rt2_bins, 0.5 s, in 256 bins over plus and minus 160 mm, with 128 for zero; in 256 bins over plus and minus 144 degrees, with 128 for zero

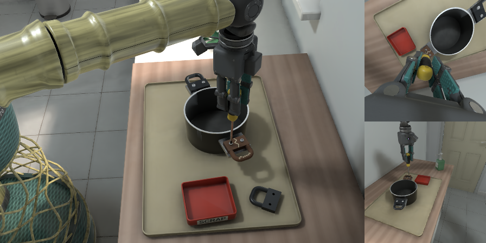R 835 -65 236, 1 -1 -100, 44 90 0, 27. Camera 845 -688 836, -13 67 -73, 99 14 -5

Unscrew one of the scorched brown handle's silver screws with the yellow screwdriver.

0 129 129 128 128 128 163 215
